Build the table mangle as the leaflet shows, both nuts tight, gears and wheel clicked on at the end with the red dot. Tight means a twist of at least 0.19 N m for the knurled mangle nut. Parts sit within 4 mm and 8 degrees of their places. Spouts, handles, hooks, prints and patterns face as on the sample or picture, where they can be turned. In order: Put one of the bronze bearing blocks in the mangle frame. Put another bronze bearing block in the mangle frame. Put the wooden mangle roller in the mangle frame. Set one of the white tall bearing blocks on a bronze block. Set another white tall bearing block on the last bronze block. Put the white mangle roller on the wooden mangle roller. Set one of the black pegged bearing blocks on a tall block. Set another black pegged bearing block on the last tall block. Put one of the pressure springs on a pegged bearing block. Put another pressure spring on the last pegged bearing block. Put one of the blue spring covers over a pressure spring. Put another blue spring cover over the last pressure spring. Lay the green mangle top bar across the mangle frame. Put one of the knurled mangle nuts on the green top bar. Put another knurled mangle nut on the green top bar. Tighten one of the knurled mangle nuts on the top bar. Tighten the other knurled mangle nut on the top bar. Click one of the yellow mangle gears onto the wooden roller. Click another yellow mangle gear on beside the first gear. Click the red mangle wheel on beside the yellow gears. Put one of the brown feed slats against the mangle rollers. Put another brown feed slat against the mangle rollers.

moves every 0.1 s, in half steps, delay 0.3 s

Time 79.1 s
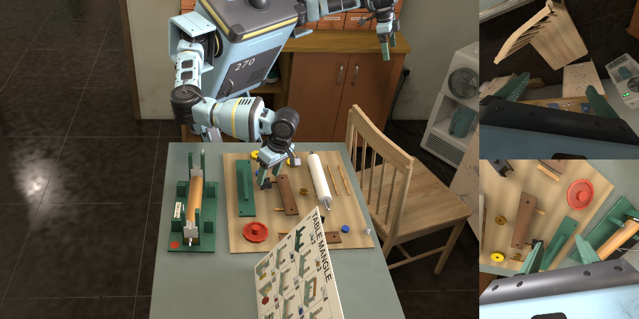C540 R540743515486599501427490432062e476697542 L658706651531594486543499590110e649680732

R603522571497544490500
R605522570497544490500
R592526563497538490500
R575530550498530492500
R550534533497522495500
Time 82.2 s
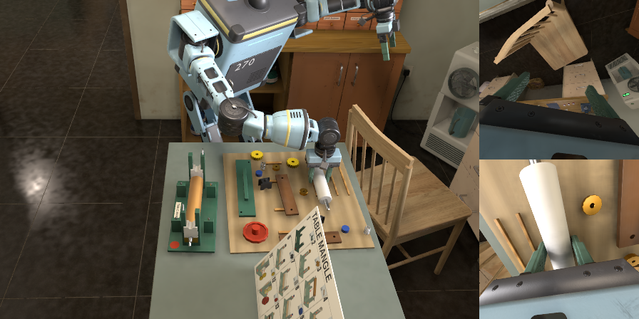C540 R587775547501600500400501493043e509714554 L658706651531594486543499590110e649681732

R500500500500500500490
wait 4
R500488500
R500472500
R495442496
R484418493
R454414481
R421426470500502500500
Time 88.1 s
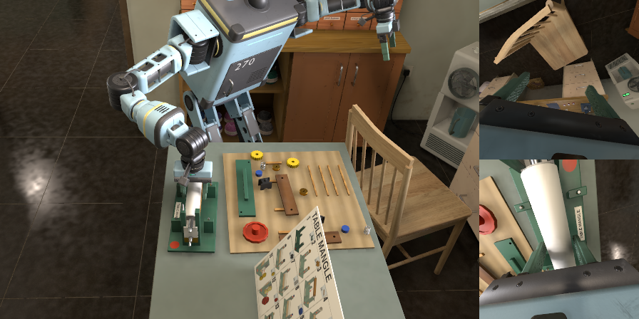C540 R481757506501600500400501501053e424696558 L658706651531594486543499590110e649680732

R509434504500494500493
R519446512500482500500
R536468520500468500500
R551494530500454500500
R560510534500444500500
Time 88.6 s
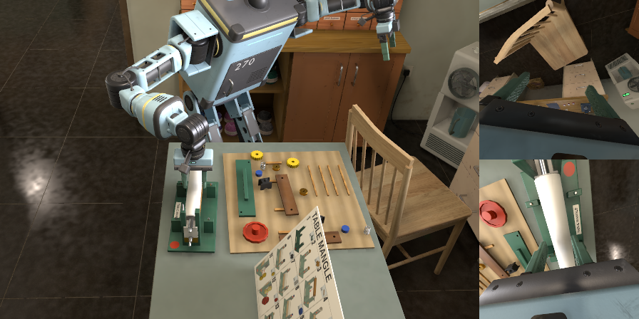C540 R482744506501600499400501497046e424694558 L658706651531594486543499590110e649680732

R565514538500442500500
R565516538500442500500
R565516538500440500500e533504480
R565516538500440500500
R565514538500440500500
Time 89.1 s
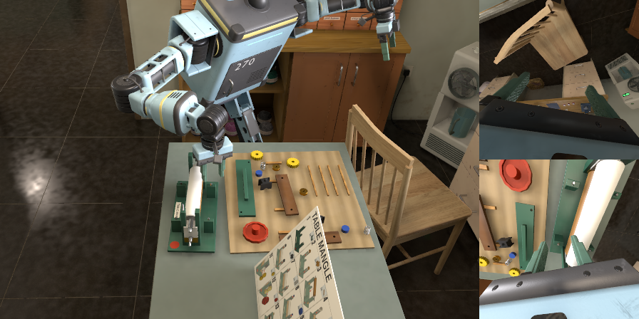C540 R497744515501600499412501452046e429696555 L658706651531594486543499590110e649680732

R563516539500440500500
R563516539500442500500
R565516538500442500500
R565516538500440500500
R563516539500440500500
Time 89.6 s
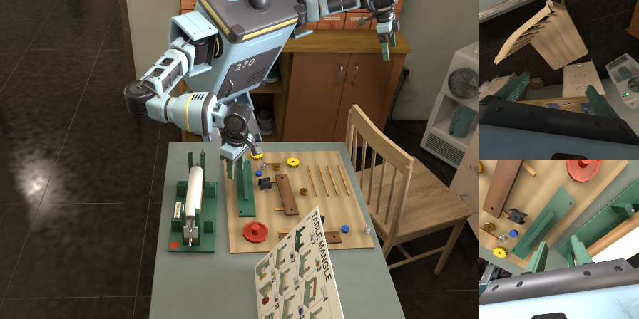C540 R514748526501600499452500413046e439698550 L658706651531594486543499590110e649681732

R563516539500442500500
R561520535500446500500
R554528531502452499500e547510493
R537536522502464499500
R521538511500480500500
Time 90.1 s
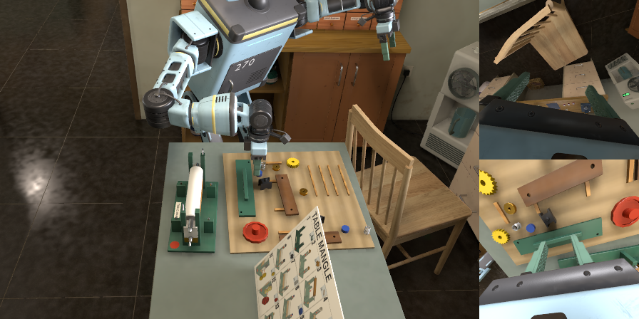C540 R532753536501600499505499400046e453702545 L658706651531594486543499590110e649681732

R509534506500492500500
R504524502
R500514500
R500506500
hold
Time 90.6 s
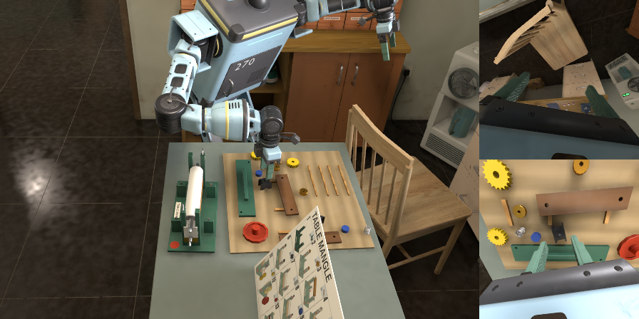C540 R539762540501600500528500404046e461706544 L658706651531594486543499590110e649680732

hold
R499510498
R499520498
R500528500
R500532500
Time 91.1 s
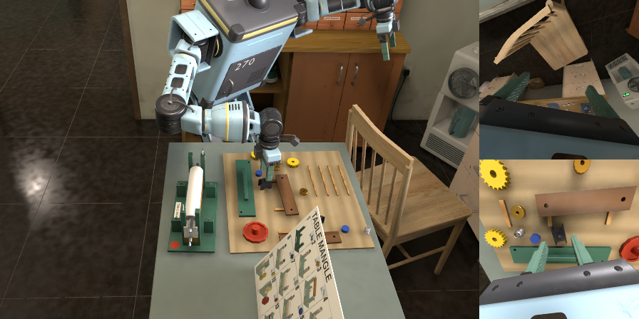C540 R539763540501600500528500404046e461706544 L658706651531594486543500590110e649680732

R500528500
R500518500
R500510500
hold
R500502500
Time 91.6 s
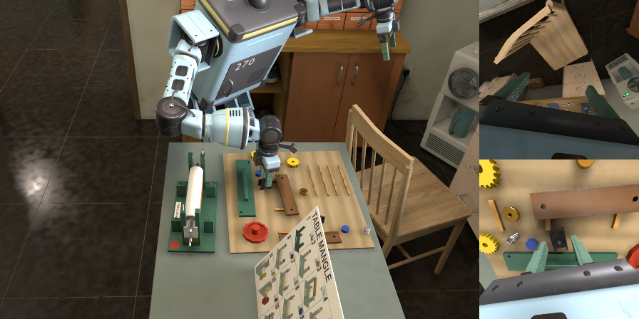C540 R539770540501600500528500404046e462709545 L658706651531594486543499590110e649680732

R500500500500500500460
R500500500500500500460
R500500500500500500464
hold
hold
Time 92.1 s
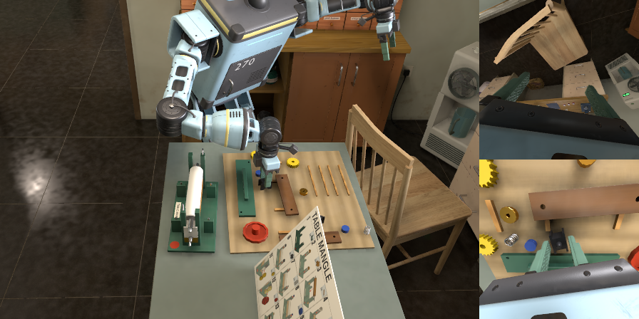C540 R539771540501600500528500404029e462710545 L658706651531594486543499590110e649680732

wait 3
R500488500
R499472498
R496446493
R487428487500502500500
R469422465500504500500
R449430442500508500500
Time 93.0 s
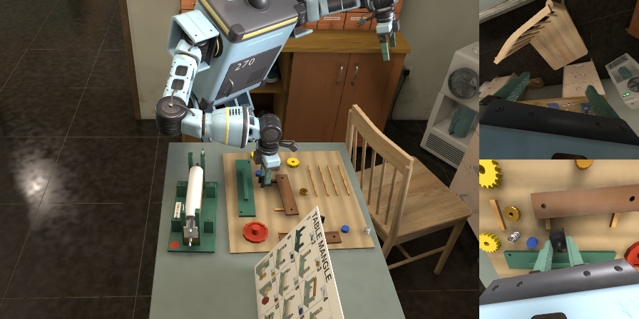C540 R539767540501600500528500404027e461709545 L658706651531594486543499590110e649680732

R431442425500510500500
R423450416500510500500e445468510
R420454410501512502500e457472510
R421454412501512502500e464476510
R421454412500512500500
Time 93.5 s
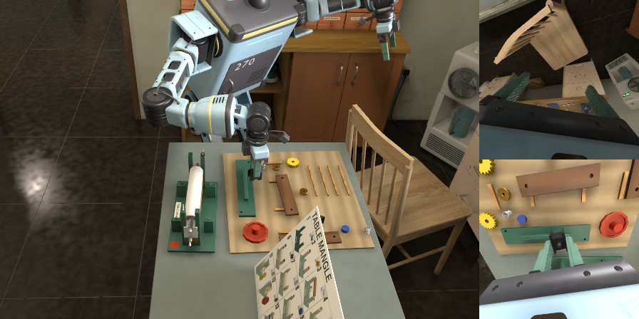C540 R526749526502600500522499402027e452701545 L658706651531594486543500590110e649680732

R421456412498510501500
R421454412498510501500
R422454414498512501500
R425456419498512501500
R434460425498510501500
